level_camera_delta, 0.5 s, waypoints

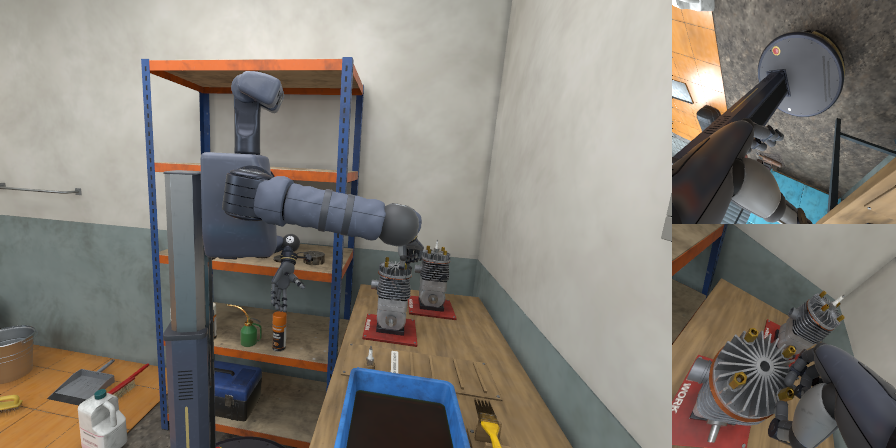R 257 349 1095, 0 100 -1, 44 1 90, 10, tips 17 29 107, 18 65 108, 7 43 74, -10 40 66, -21 39 59. L -134 483 1114, 42 40 -81, 60 -80 -9, 96, tips 15 12 123, 21 -106 124, 4 -106 125, -13 -107 122, -28 -104 102. Base. Camera 602, 1 18 98, 100 -5 0

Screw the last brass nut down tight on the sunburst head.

R501499501501475500500t500500500i500500500m500500500r500500500l500500500 L500500500 B500500500
